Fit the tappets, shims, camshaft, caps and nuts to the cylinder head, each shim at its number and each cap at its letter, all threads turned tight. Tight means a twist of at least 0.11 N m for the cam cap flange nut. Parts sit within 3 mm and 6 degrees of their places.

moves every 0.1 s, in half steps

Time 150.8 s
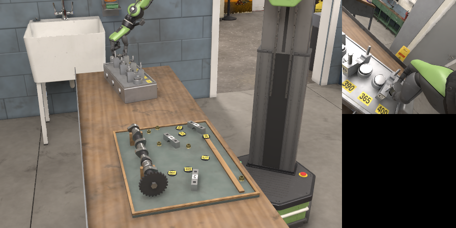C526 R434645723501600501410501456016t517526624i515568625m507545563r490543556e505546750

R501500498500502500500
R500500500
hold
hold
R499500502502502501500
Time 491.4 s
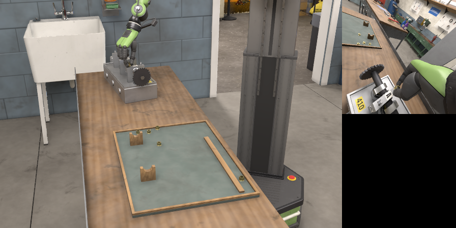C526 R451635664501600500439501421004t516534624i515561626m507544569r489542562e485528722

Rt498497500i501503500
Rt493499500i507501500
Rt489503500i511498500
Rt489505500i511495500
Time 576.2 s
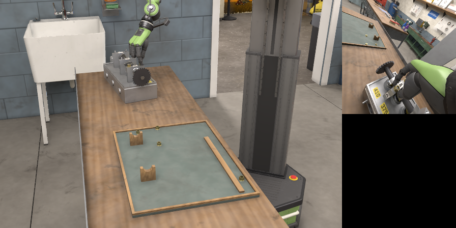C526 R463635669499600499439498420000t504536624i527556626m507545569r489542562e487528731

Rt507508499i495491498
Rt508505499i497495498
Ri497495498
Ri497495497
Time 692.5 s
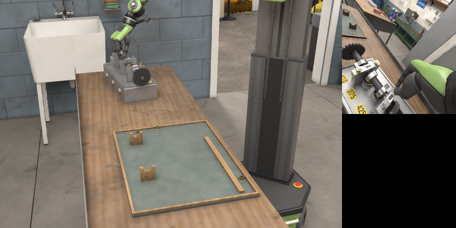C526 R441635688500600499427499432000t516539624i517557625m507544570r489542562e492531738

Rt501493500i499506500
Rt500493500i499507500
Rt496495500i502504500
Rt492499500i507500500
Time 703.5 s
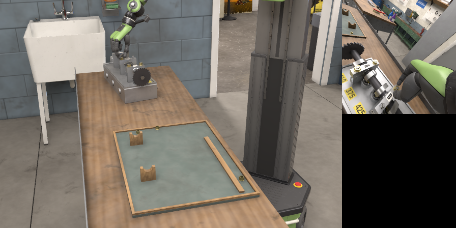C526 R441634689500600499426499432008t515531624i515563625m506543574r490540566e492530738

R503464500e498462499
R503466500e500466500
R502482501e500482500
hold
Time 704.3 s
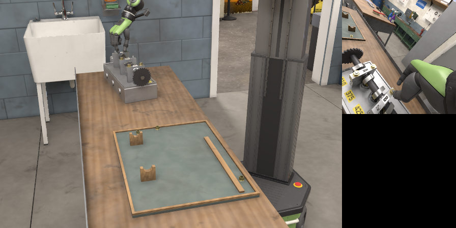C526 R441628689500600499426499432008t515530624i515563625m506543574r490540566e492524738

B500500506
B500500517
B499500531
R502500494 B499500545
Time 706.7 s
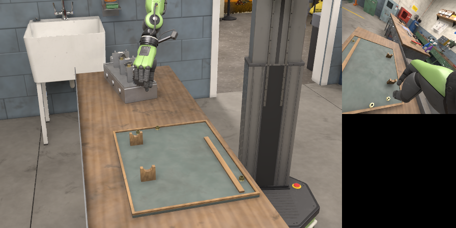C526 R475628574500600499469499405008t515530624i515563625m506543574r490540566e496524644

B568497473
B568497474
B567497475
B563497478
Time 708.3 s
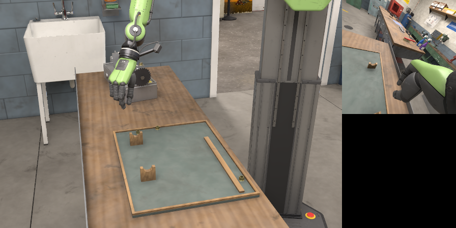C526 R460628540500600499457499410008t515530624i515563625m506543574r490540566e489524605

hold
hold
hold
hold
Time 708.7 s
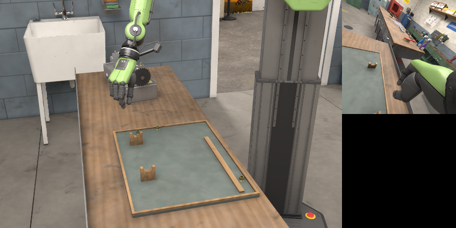C526 R460628540500600499457499410008t515530624i515563625m506543574r490540566e489524605

R503520521499512504500t500497500i500503500 B500500500
R508538546499524510500
R510544562501530511500i500503500
R512538563501530511500
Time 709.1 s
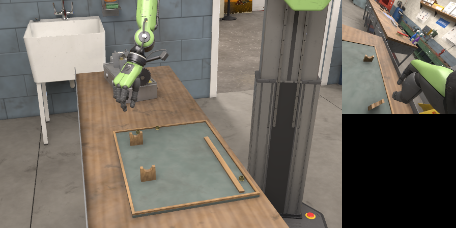C526 R461634548495600499445497417012t515528624i515565625m506544574r490540566e488527610

R515532563502530513500
R516528564502530513500
R518522568502530513500
R519516569502528513500
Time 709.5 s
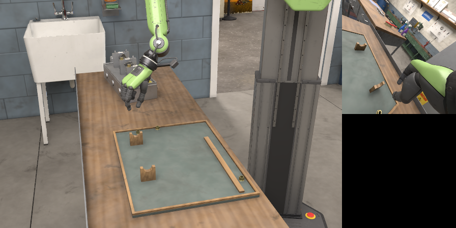C526 R464640562486599503429492431012t515528624i515566625m506544574r490540566e488532617

R519510558504524511500
R513504543503516508500
R507502519502508504500
hold
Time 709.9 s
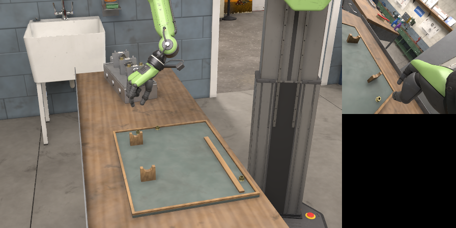C526 R467642571480598506421488440013t515527624i515566625m506544574r490540566e488534621

R502500501
hold
hold
R500500500
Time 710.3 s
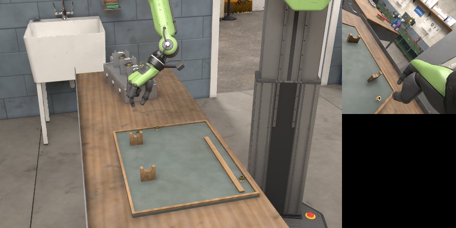C526 R467642571480598506421488440013t515527624i515566625m506544574r490540566e488534621

R500508500e500510500
R500524500e500524500
R500540500e501542508
R500554500e508574546
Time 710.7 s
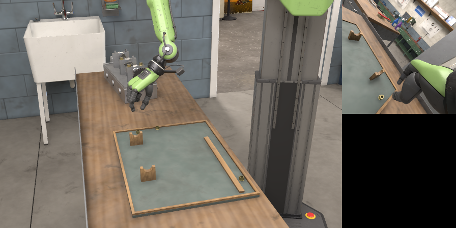C526 R467648572481598506421488440013t515527624i515566625m506544574r490540566e488539622

R500556500e515596568
R501552498e512578542
R500546497e502552507
R500542494e490516462
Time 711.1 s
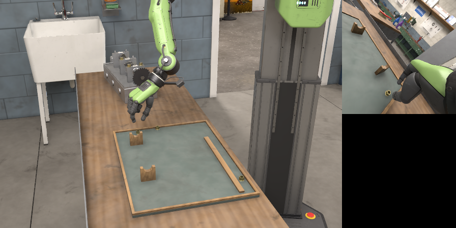C526 R466659572480598505421487440013t515527624i515566625m506544574r490540566e490555630

R500532494e485492429
R501518496e490490447
hold
hold
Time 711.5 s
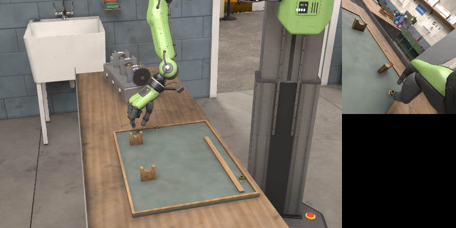C526 R466662571481598506421488440013t515527624i515566625m506544574r490540566e488554621

R501500508
R501508508501500496500
R498520506499498486500
R494526500498492477500
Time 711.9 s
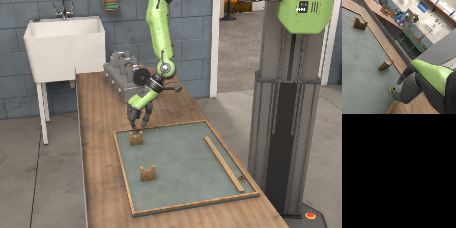C526 R466664572485599506421492440013t515527624i515566625m506544574r490540566e488555621

R496528502495490475500
R497522503493490478500
R499512502495494488500
R500504500
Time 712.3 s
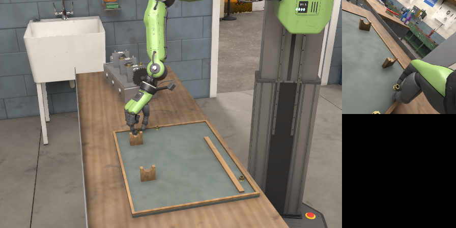C526 R466668573499600502424501435013t515527624i515566625m506544574r490540566e489557626

hold
Rt500505500i500497500
Ri500496500
Rt500505500
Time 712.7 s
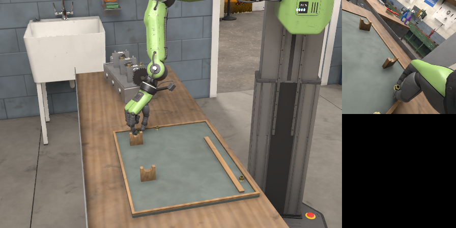C526 R466669573499600502424501435007t515531624i515563625m506543574r490540566e489558626

Rt500504500i500496500
Rt500504500i500496500
Rt500504500i500496500
Rt500504500i501495500
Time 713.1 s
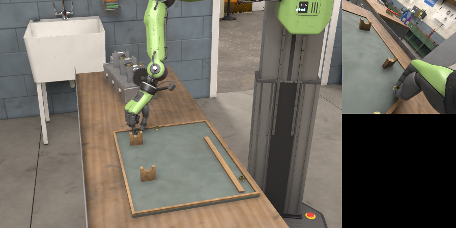C526 R466668572499600502424501435003t515535625i515560626m506543574r490540566e489558626

Rt500503499i500497499
Rt500507497i501493497m500500498r500501498
Rt501511496i502490496m500500497r500500497
hold
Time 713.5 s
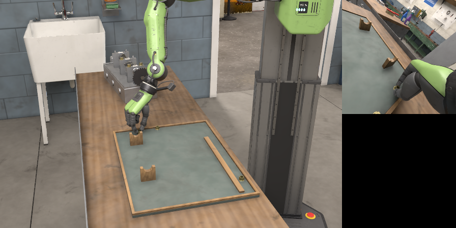C526 R466669573499600502424501435001t515536624i516559625m506544572r490540564e489558626

Rt501511497m500500497r500500497
Ri501490497m500500497r500500497
Rm500500497
Rm500500497r500500497
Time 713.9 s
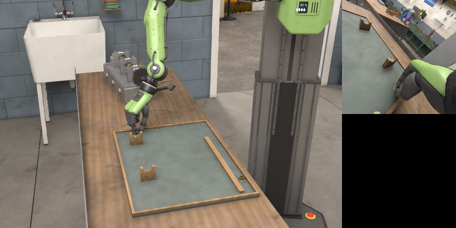C526 R466668573499600502424501435000t515536624i516559625m506544569r490540561e489558626

hold
R500492500t502510497m500500497r500501497e502496510
R500478500e502482510
R500460500m500500497r500501498e498462499
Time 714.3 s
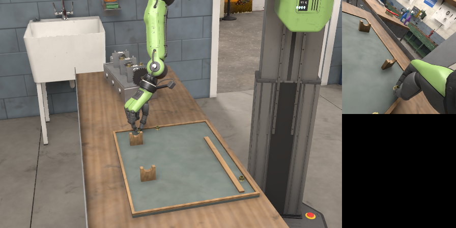C526 R466666572499600502424501435001t516536624i516559625m506544566r490541558e489556627

R502448501500500500500e498448487
R502442501e497444485
R502446501m500501498r500501499e499450492
R500446503498498499500e500452494
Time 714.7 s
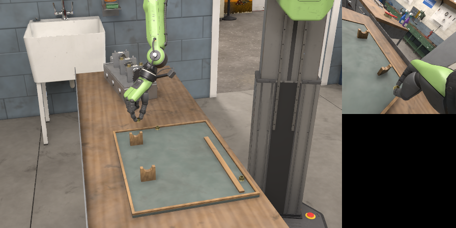C526 R466655572499600503424501435001t516536624i516559625m506545563r490542556e489545625

R502448504e500454500
R502446504e498454499
R502446504e500456500
R502454504e502462510
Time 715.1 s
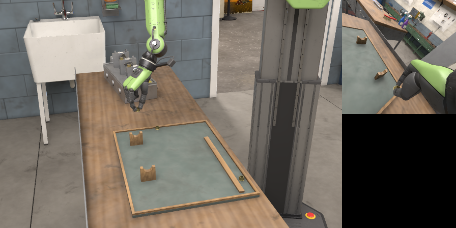C526 R466645572499600503424501435001t516536624i516559625m507545562r490542556e489535625

R502468504e505478522
hold
hold
hold
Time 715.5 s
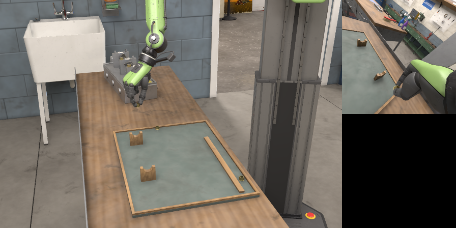C526 R466642573499600502425501434001t516536624i516559625m507545562r490542556e490532628

hold
hold
R500498500
R494496492500496500500
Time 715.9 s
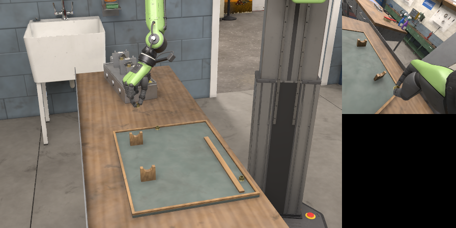C526 R466642573499600502425501434001t516536624i516559625m507545562r490542556e489532627

R478488476498488499500
R463476457498480499500
R453462444498474499500
R450452436498470499500
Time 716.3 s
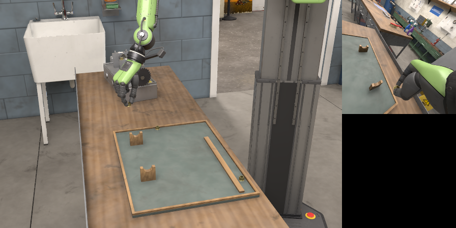C526 R458636563500600501436501423001t516536624i516559625m507545562r490542556e488528621

R453448438497470500500
R464452450499476502500
R478464468499484502500
R490482487
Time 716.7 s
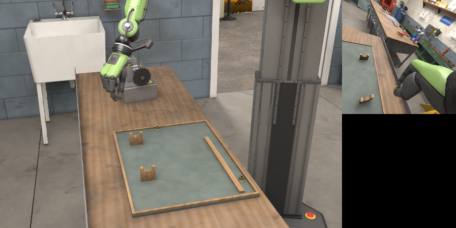C526 R451628554500600500449500414001t516536624i516559625m507545562r490542556e488523614

R497496497
R500500500
hold
hold
B499500496
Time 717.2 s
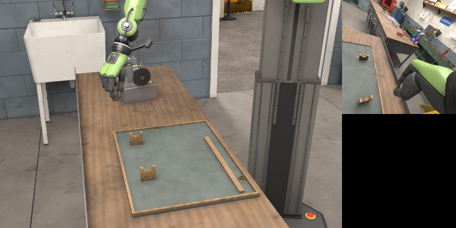C526 R451628554500600500449500414001t516536624i516559625m507545562r490542556e488523614

B495500486
B491500471
R499498507 B486501457
B483501446
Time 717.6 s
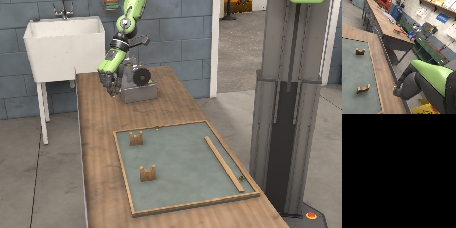C526 R448628564500600500444500417001t516536624i516559625m507545562r490542556e488523627

R501498508498500499500 B479501437
R502498504 B477501431
Rt500510497r499501500 B475502424
B475502420
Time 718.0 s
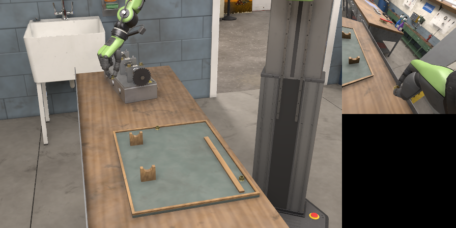C526 R440628613500600500428500431001t516536624i516559625m507545562r490542556e492524662

B475502421
B475502425
B476502429
B479502436
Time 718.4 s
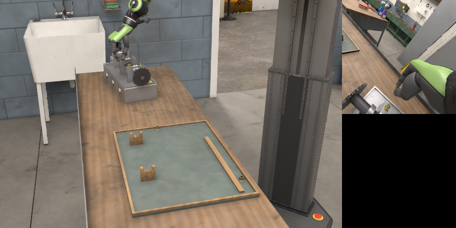C526 R444628664500600499414500449001t515536624i516559625m507545562r489543556e506524699

B482501446
B486501458
R500500494 B490501470
R498500493503500500500 B495501483
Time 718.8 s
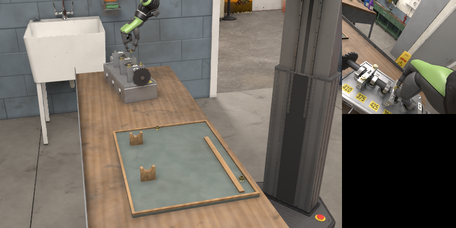C526 R452627692500600499408499461001t515536624i516559625m507545562r489543556e518524719

R498500493
R498500493
hold
hold
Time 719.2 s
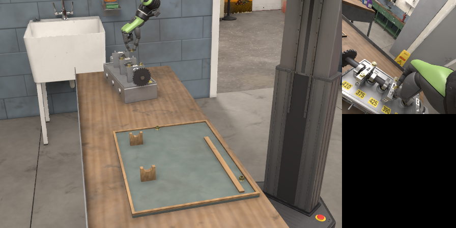C526 R452628693500600500408500462001t515536624i516559625m507545562r489543556e518523720

hold
hold
R503502503502500501500
R505506504504500501500
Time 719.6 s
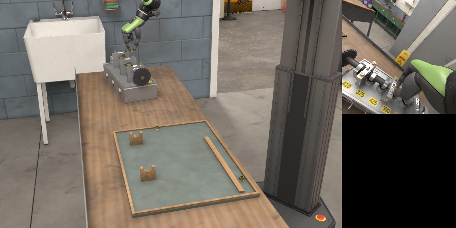C526 R453628694500600501408500462001t515536624i516559625m507545562r489543556e518523720

R506506502
hold
R502500501
hold
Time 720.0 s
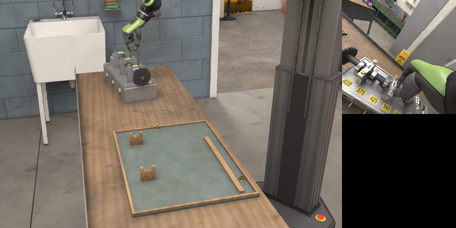C526 R453629694499600502408500462001t515536624i516559625m507545562r489543556e518523720

hold
R500504500
R500512500t502510497e500512500
R500516500e500518500
